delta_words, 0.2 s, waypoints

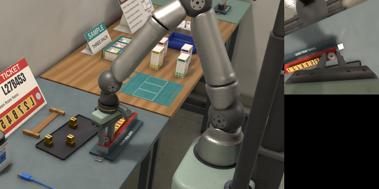R -28 944 1301, 0 100 0, -62 0 -79, 33. Camera 1006, 5 50 86, 99 -10 0

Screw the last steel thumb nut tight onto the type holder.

R right 0 ccw 1
